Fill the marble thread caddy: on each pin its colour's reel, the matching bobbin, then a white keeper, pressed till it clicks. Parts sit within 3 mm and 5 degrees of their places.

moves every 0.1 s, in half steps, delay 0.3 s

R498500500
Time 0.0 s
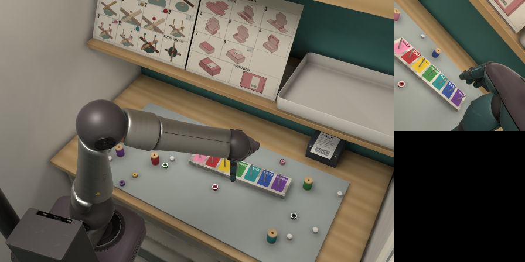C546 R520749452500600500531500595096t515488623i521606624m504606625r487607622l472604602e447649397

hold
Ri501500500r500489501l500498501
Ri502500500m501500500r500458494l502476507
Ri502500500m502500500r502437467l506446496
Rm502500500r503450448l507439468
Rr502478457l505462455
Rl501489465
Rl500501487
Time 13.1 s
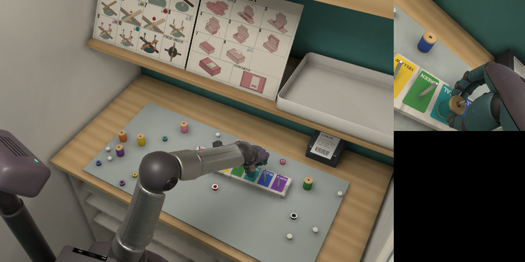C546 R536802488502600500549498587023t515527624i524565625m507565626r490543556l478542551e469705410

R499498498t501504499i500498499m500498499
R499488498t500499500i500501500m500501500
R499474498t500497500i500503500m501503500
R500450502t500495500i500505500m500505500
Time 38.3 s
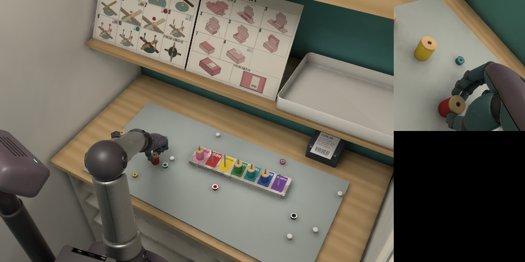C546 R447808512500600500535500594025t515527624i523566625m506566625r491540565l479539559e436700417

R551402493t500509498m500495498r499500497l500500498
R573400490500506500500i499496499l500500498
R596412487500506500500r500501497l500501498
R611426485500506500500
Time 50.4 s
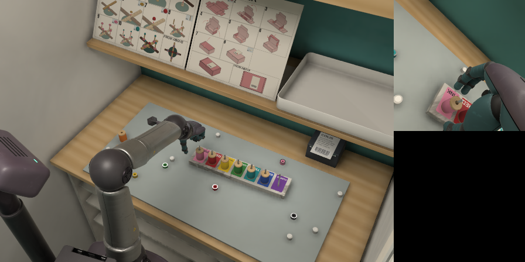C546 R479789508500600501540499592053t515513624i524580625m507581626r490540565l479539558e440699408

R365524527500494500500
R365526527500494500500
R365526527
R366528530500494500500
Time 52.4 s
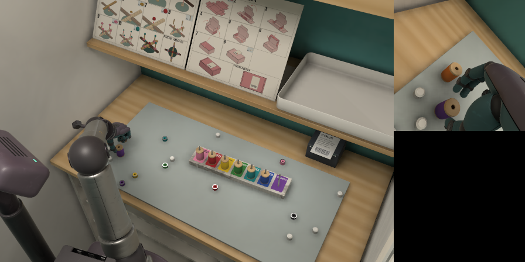C546 R411805524500600500531500595036t515521624i524572626m507572626r490540566l478539559e424704424

R501502496t501503499m499497499
R503498495t501510498i499497499m499497498r500500497l501500498
R515492491t501515496i499494498m499495497
R532484488500502500500t501513497r500500497l501501497
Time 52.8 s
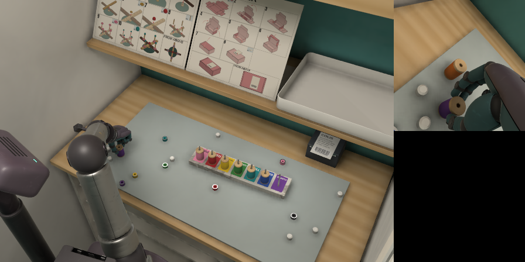C546 R411808524500600500530500595025t515525625i524565626m507566626r490540566l478539559e422705426

R561478479500504500500t501514497i499492498m500492498r500500497
R587474468r500500497l500500498
R610470458500504500500r500500497l500500498
R624468451500504500500t501513496i499493498m500493497r500500497l500500498
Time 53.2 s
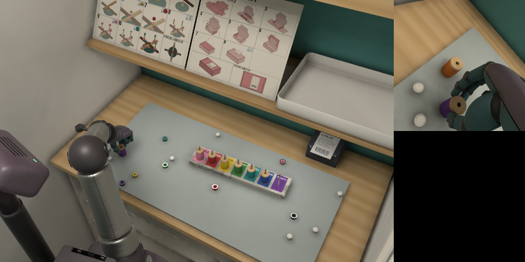C546 R414807523500600500531500595023t515527624i524565625m506566625r490540563l479540557e423704425

R631466447500506500500t501512497m500494498l500501498
R636466446500506500500t500511497i499494498r500501497l500501498
R636466446500506500500m500495498l500501498
R636468446500506500500l500501498
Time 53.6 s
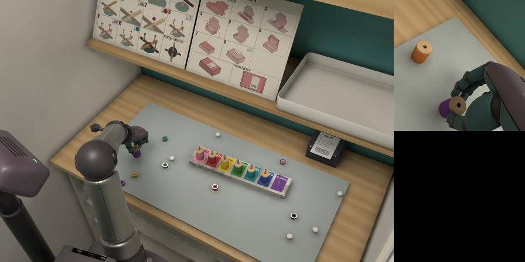C546 R432802517500600500533500594023t515527624i524564625m506565625r490540559l479540554e430701418

R638468446500506498500t501513497m500494498r499501499
R638468446500506498500t501514497
R637468448500506498500t502514496r499502499
R638468446500506500500m500493497
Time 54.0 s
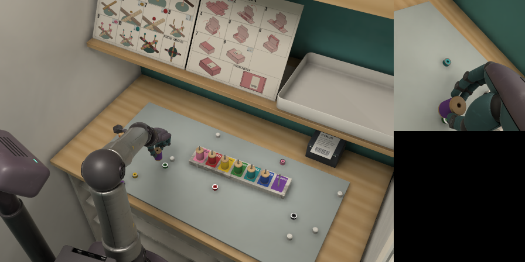C546 R453797508499600500536500593023t514527624i524564625m506565625r490541557l478542552e436699408

R637468448500506500500
R637470448i499493498
R637470448500504498500
R639472449500506498500
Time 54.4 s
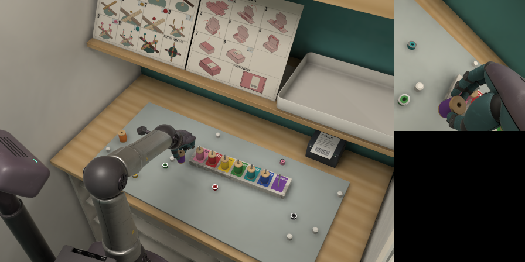C546 R476792500500600500540500592023t515527624i524564625m506565626r490543556l478542551e438698402

R639472449
R639474449500506500500
R639474451
R639476451500506500500
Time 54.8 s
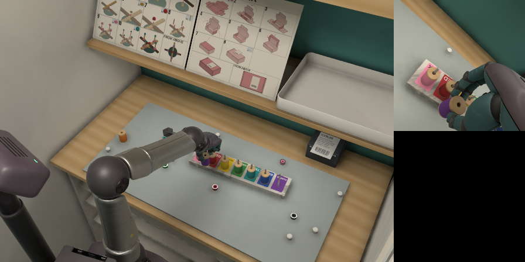C546 R498787492500600500543500590023t515527624i524564625m506565625r490543556l478542551e440698402

R640478453500506498500
R641480456500506498500
R641484458500506498500
R640488461500506500500
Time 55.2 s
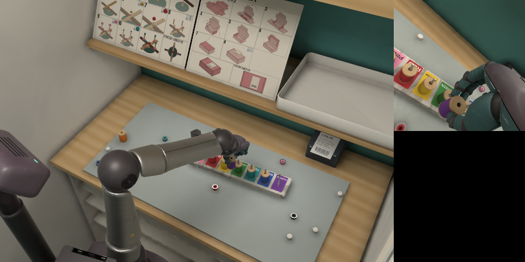C546 R520783484500600500545500589023t515527624i524564625m506565625r490543556l478542551e445699407

R630494467
R618502476500504500500
R592508486
R565512496500504498500t500514496
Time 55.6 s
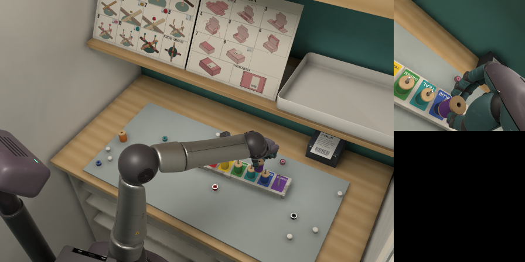C546 R543781478500600500548500588023t515527624i524564625m506565625r490543556l478542551e456702414

R535508499
R516504500
R504500499
hold
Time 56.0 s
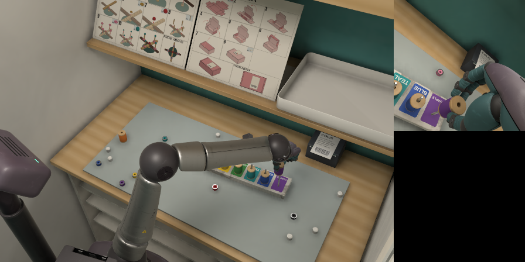C546 R558782476500600500550500587023t515527624i524564625m506565625r490543556l478542551e468707420

hold
hold
hold
R496498499
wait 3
